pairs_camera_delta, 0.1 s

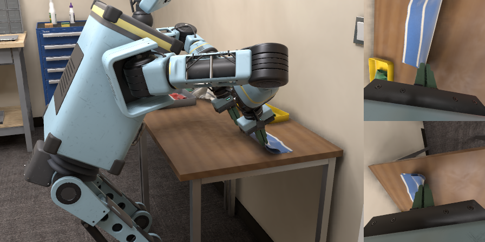R 278 68 1440, 36 75 55, -86 50 -11, 2. L 217 2 1630, 46 84 29, -85 51 -10, 2. Base. Camera 1381, -1 -94 -34

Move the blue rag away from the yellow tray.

R: position x=-16 y=+14 z=+0 rotation rx=+0.9 ry=+1.3 rz=-3.6 grip=+1 | L: position x=-15 y=+13 z=+0 rotation rx=+1.6 ry=+1.2 rz=-3.5 grip=-1 | base forward=+0 left=+0 turn_left=+0.0
